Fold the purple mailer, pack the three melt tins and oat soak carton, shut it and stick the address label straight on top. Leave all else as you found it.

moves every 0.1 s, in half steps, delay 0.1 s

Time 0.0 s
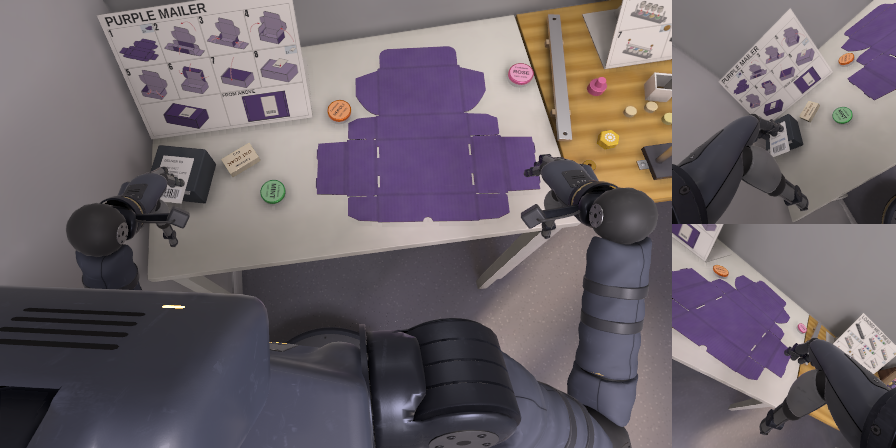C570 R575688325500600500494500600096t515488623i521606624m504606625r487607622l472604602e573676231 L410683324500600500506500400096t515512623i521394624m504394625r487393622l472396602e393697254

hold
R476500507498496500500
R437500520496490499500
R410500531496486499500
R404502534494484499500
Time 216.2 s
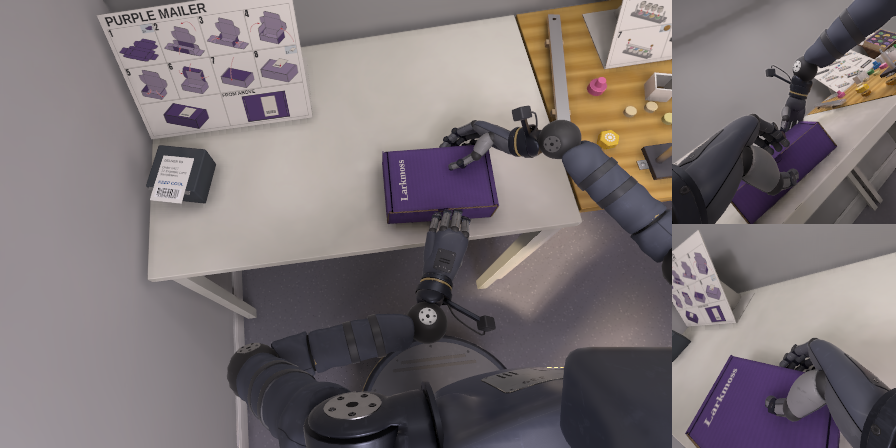C570 R546722368422555470483528594046t519517624i521577625m504580625r488584622l473585609e635691294 L542720323522573565477569431035t515478624i521429626m504429625r488428621l472427609e449696254

R524468505510484492500t500527493i500486497m500491498r500495500e521472518 L401484496511490496500t501492499i500506499m500502500r500502500l500502500e434450464
R529474500511478488500t501521493i500487497m500491498r500495500l499498500e519472518 L405486495511490498500t500499500i500502500m500501500e438448461
R529478498511476486500t500510497i500490498m500489499r500496499l499498500 L409486496511490498500t500495499i500504500m500503500r500502500l500502500e446450463
R519486498508484489500t498479507i500508503m500499502r500491500l499491500 L441490498t499502500i500499500m499500500
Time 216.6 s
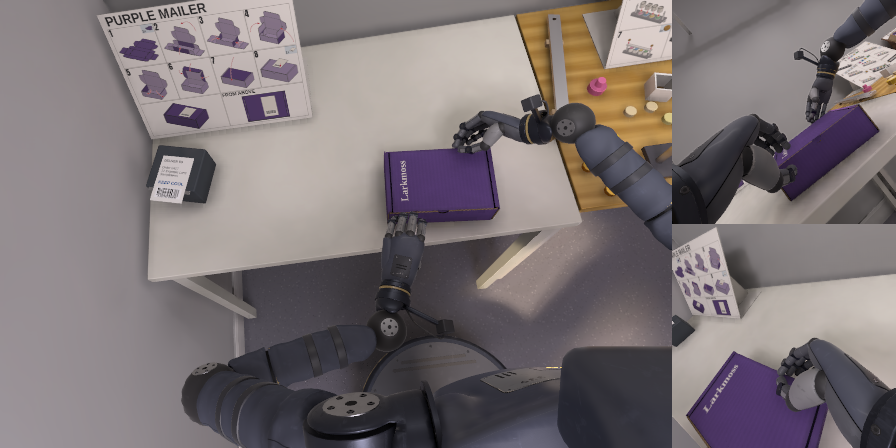C570 R552716369432564463471524593000t517548616i521559622m504568623r488578621l472582609e639685298 L518716322518566573484575436027t515474624i521433625m504431625r488431621l472429609e432683243

R506494499t498476508m500502502l500491500 L478498500502496500500t500495499i500503499m500502499
R500500500500500500500l500493500 Lt500502501i500499500m499500500
Lt500497500i500501500m500501500
R504498499502496498500 L490498500502498500500t500503501i500498501
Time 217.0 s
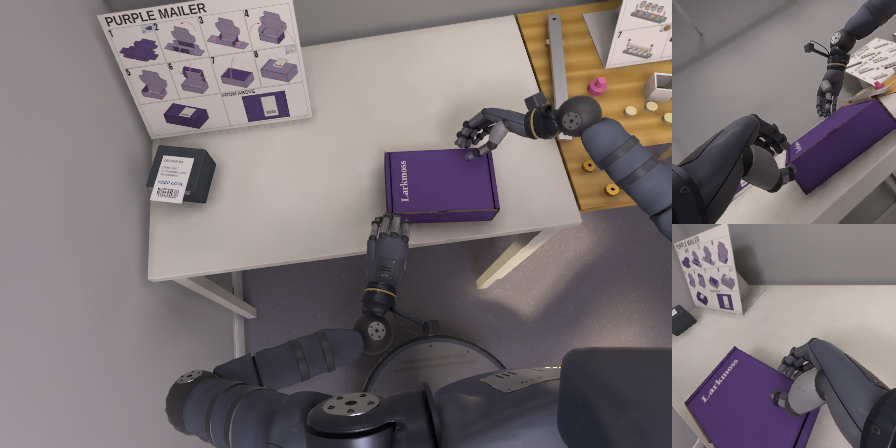C570 R553715368434565463470523593029t515525624i521569625m504569625r488571622l472573609e640684299 L515715322517565574485576437025t515473624i521434625m504432625r488431621l472429609e430682242

R515490499505488493500 L455496499506494499500
R523482498509480487500 L422494501508490500500t500502500r500501500l501501500
R525480497511476484500 L406494502508488500500
R527480497513474484500 L404498503508486500500
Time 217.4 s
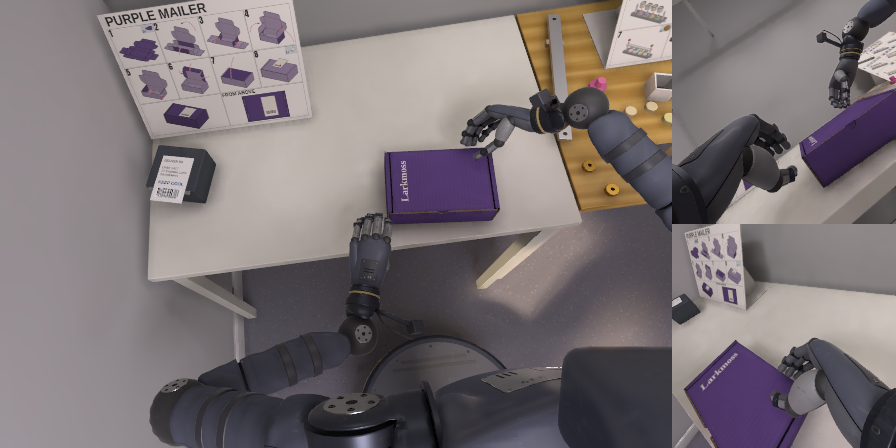C570 R557713368443571459461520590030t515524624i521569625m504570625r488570622l472573609e641682300 L504714322513562577488579439027t515474624i521433626m504432625r488432621l472430609e427678239

R527480495513476484500 L403500505510484502500
R525482495511476486500 L405502507507482504500e478458487
R523484496511476486500 L403502507507482504500e481460492
R521486496511478488500 L403502507507482504500
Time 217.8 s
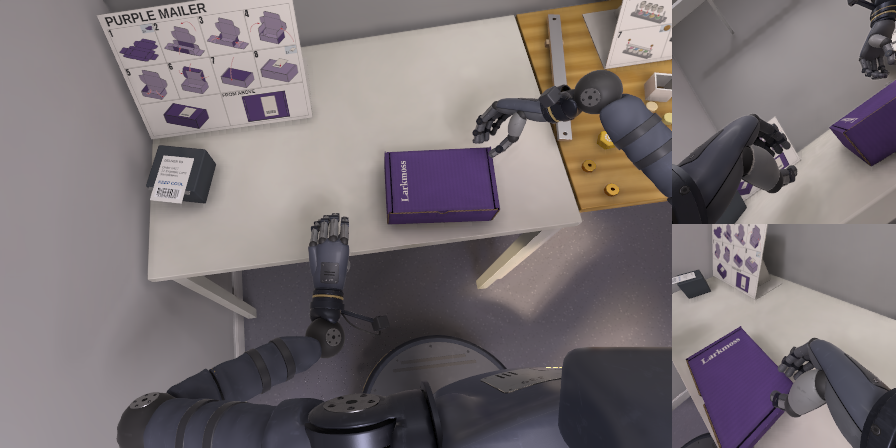C570 R564709367461582457446517582030t515524624i521569625m504570625r488570622l472573609e643676304 L480714324501556583495583444027t515474624i521433626m504432625r488432621l473430609e420665234

R519488496511478488500 L403504507507484504500
R517490495511476488500 L405504507507484504500
R515490495510474490500 L405504507507482504500
R513492495510472492500 L405504507507482504500
